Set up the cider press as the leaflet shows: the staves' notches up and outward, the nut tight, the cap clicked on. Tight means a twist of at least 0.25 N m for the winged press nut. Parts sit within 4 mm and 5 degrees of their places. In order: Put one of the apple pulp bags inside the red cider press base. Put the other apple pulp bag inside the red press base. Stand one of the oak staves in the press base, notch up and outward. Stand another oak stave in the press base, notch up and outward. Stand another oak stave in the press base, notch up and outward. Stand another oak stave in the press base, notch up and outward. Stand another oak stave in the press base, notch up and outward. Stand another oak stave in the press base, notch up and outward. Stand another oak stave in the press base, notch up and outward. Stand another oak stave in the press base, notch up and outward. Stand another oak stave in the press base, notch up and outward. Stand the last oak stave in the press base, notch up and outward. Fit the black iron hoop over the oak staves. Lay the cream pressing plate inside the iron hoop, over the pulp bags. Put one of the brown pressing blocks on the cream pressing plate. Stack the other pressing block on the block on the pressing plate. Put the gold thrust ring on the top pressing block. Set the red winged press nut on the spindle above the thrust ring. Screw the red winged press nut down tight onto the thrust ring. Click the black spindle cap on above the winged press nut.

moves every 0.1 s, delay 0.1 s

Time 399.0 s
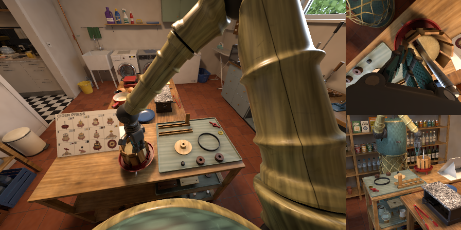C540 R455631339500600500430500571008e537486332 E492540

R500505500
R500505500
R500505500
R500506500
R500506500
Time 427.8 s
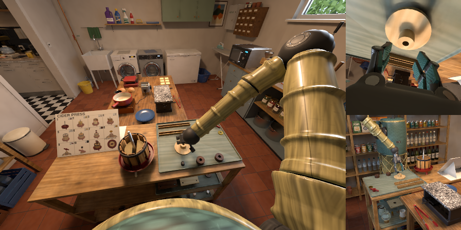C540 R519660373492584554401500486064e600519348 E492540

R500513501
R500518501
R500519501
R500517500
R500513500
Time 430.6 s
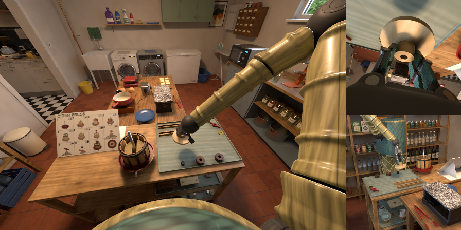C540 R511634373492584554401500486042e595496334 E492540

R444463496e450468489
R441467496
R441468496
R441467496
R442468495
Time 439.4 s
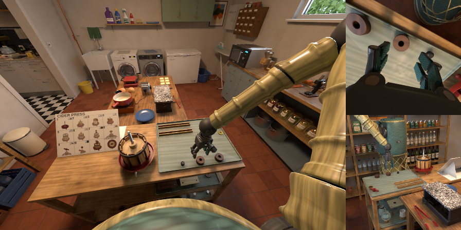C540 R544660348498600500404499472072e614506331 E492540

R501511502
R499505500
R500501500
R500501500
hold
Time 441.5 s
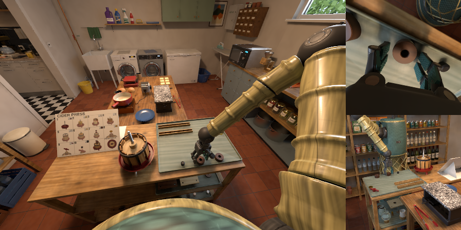C540 R545675348500600500404500473068e609516342 E492540

R499499500500500500460
R499500499500500500490
R500500500500500500490
R500500500500500500490
hold
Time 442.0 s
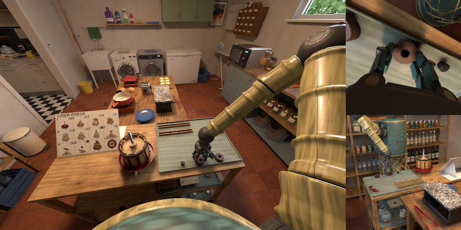C540 R545675348500600500404500473052e609516342 E492540

hold
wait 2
R500492500
R499484500
R498474500e506481485
R493467500e505477482
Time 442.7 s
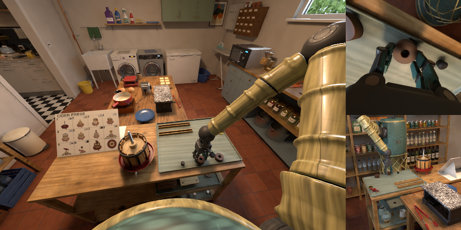C540 R544671348500600500404500473052e611511338 E492540

R478466503e492478489
R462469506e477481499
R450469507e469483504
R444466508e467484504
R443464508e468485503
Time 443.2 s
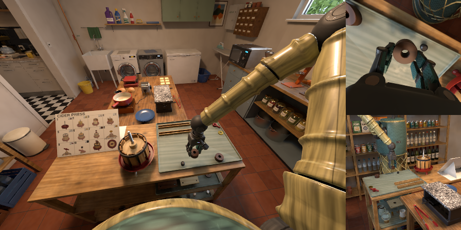C540 R527652351501600500404501473052e599500336 E492540

R443465508e470488503
R442465508e470490503
R443465508e470491503
R443465508e469491502
R443465508e468493502
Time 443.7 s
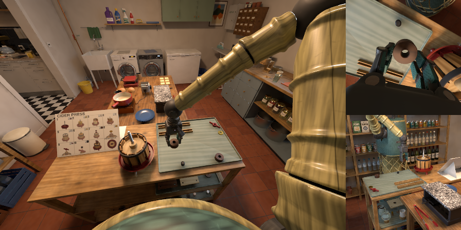C540 R495633355501600500404501473052e580494337 E492540

R443465508e468494502
R443465509e466495502
R443466508e465496502
R443465508e464496501
R444465508e464497500
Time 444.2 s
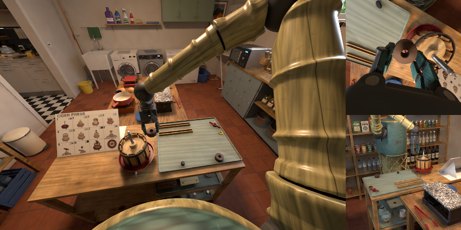C540 R464613360501600500404500473052e560491338 E492540

R447467508e465499499
R456473506e470499499
R466481505
R480496503
R491509501
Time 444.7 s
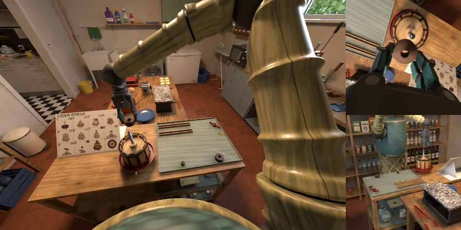C540 R440599363500600500404500473052e545491338 E492540

R498511501
R500505500
R501502499
hold
R500501500
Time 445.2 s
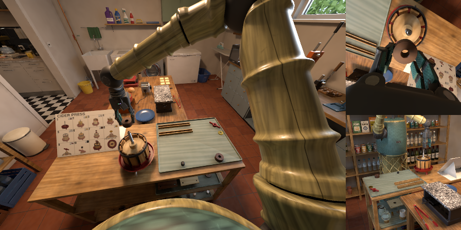C540 R439603363500600500404500473052e544492339 E492540

hold
hold
R500500500
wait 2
R502500492
R504501484e505497497
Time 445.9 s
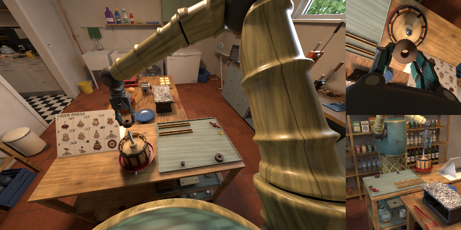C540 R439604363500600500404500473052e544491338 E492540

R506503478
R506507478
R504510485
R501513494
R500513500
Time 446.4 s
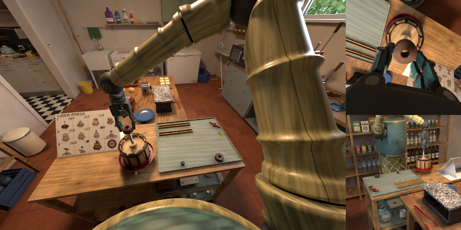C540 R441607354500600500404500473052e544489336 E492540

R500513501
R500517500e496508507
R500524499
R500529500
R499529499500500501500
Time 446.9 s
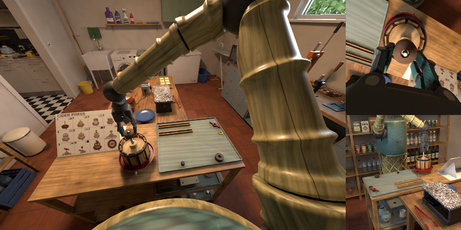C540 R441618354500600500404500473052e540494340 E492540

R500527499e491512508
R500524499e492512508
R500518500
R500511500
R500504500
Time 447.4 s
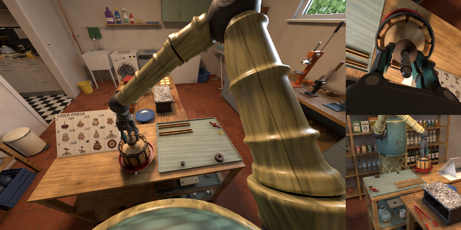C540 R441631354499600500404499473052e536499343 E492540

hold
hold
R500501500500500500514
R500501500500500500509
hold
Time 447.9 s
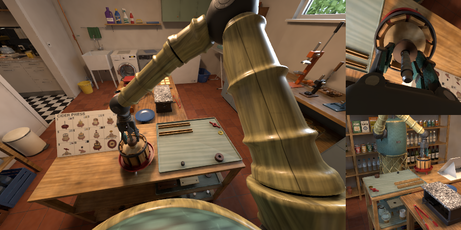C540 R442631354499600500404499473066e535499343 E492540

hold
hold
hold
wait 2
R500492499
R500484500
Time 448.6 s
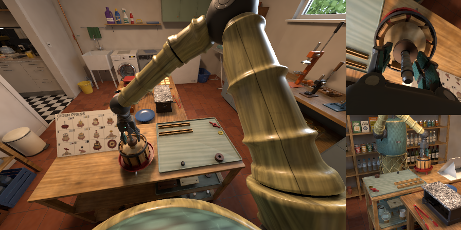C540 R442630354499600500404499473062e536498342 E492540

R500476502500502500500e509491495
R500473506500504500500e511491495
R503482520500506500500e509498499
R508494533500507499500e509506505
R522505530500506499500e517506507
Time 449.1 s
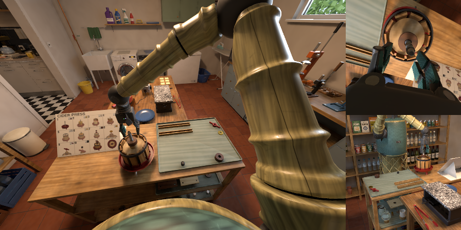C540 R443620362500600500402500481062e541496342 E492540

R538512517500504500510e528501504
R553514503e538496499
R562516494500501500500e544494495
R565518491e546494494
R565519492e545496493
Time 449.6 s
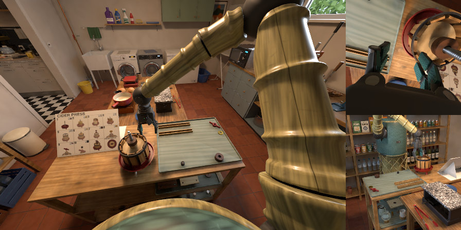C540 R472628364499600500401499485072e562495341 E492540

R564518492e545497492
R564517491e545499491
R564517491e545500489
R564518492e545502488
R565518492e545503486
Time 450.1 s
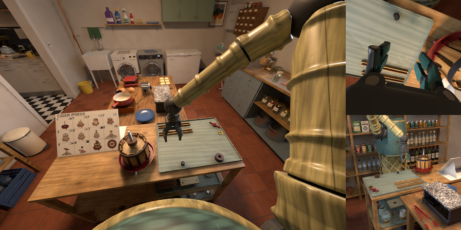C540 R507639360499600500401499485072e588495336 E492540

R564517492e545504484
R564518491e546506483
R564518492e546508481
R564517493e546509479
R564518492e546511477
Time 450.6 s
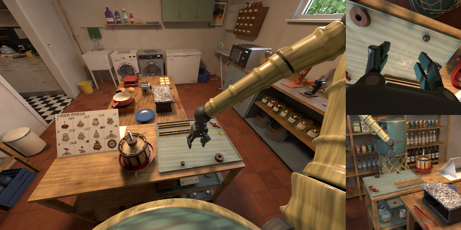C540 R543649355498600499401498485072e616499325 E492540

R564518492e545512474
R564517492e543512471
R557515493e537511473
R547514495e528510478
R529516498e514509493
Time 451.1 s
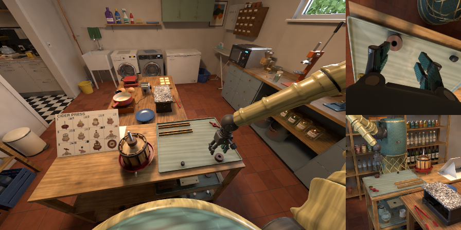C540 R574658351498600499401498485072e639507310 E492540

R514517500e502508506
R504512501e496504509
R500505500e497501505
R500501500501500499500e498500503
R500501500
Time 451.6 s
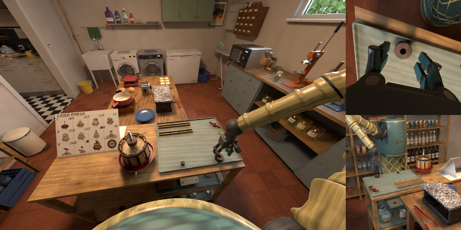C540 R578664351500600500401499485072e640510312 E492540

hold
R499501501
hold
R500500500
hold
hold
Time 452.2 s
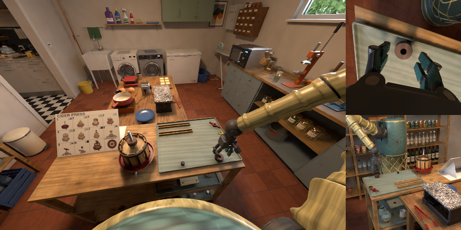C540 R578664351500600500401500485072e639510313 E492540

R499506500
R499513500
R499518500
R499520499e498514513
R499517499e500514511
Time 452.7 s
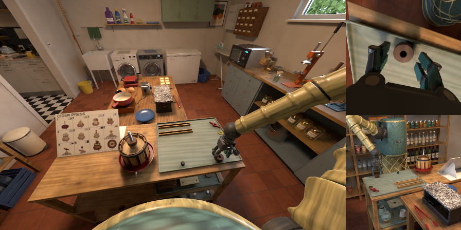C540 R578671351500600500401500485072e638514319 E492540

R500513499
R500507500
hold
hold
R499499499500500500460
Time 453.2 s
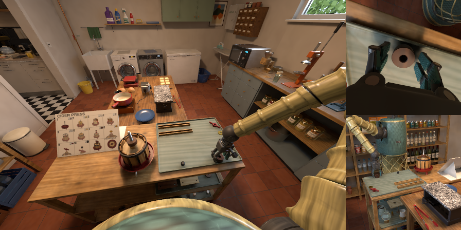C540 R578675351500600500401500485072e637517321 E492540

R499500500500500500460
R500500500500500500460
R500500500500500500460
R500499499500500500490
R500499500500500500490
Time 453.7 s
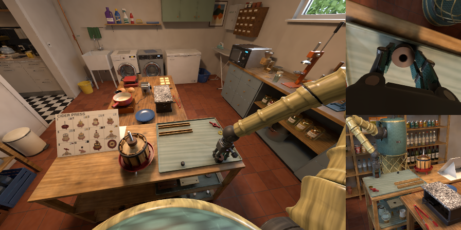C540 R578675351500600500401500485050e637517321 E492540

R499500500500500500490
hold
hold
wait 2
R500492500
R500484500
